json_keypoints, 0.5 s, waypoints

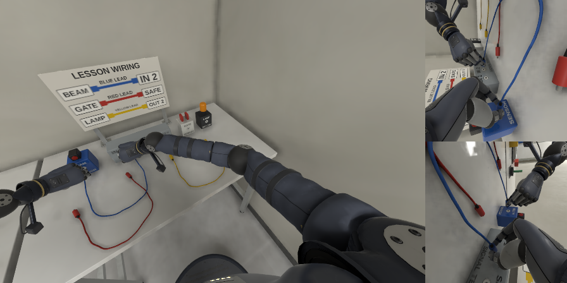R 627 221 50, 71 22 -67, -29 96 0, 2, tips 15 36 124, 16 61 125, 6 45 63, -10 43 56, -22 42 51. L 567 405 49, 71 22 -67, -30 95 -1, 2, tips 15 -35 124, 16 -59 126, 7 -45 63, -10 -43 56, -22 -42 51. Base. Camera 129 -21 552, 68 -19 -71, -26 -96 0
{"right": {"points": [542.1, 194.3, 130.8, 630.3, 210.1, 50.2, 623.8, 231.3, 50.3], "thumb": [15.3, 35.8, 124.1], "index": [15.9, 60.5, 125.1], "middle": [6.4, 45.4, 62.9], "ring": [-10.4, 42.9, 55.8], "little": [-21.8, 41.9, 50.8]}, "left": {"points": [481.7, 378.5, 128.9, 563.6, 415.2, 48.5, 570.1, 394.5, 48.6], "thumb": [15.4, -35.2, 124.3], "index": [15.9, -58.9, 125.7], "middle": [6.7, -45.0, 63.0], "ring": [-10.1, -42.9, 55.8], "little": [-21.7, -41.6, 51.1]}, "base": [0.0, 0.0, 0.000]}

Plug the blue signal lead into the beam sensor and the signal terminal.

{"right": {"points": [544.9, 193.8, 130.7, 632.8, 210.8, 50.2, 626.9, 230.0, 50.3], "thumb": [15.3, 40.8, 122.1], "index": [16.3, 53.6, 123.1], "middle": [6.4, 44.4, 63.9], "ring": [-10.7, 43.2, 56.2], "little": [-22.1, 41.8, 50.6]}, "left": {"points": [484.8, 378.9, 129.8, 566.4, 415.0, 48.9, 572.4, 395.9, 48.9], "thumb": [17.7, -52.4, 118.3], "index": [18.7, -41.9, 119.5], "middle": [6.6, -45.0, 62.8], "ring": [-10.3, -43.2, 55.6], "little": [-21.0, -40.6, 52.0]}, "base": [0.3, 0.0, 0.000]}
